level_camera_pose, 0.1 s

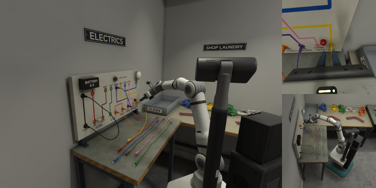R 6 341 1229, -70 62 36, 45 -1 89, 21. Base. Camera 492, 0 23 97, 100 0 0
R502585557430562536545499589021 B500500500

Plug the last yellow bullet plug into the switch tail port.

R511580547427562528536499593021
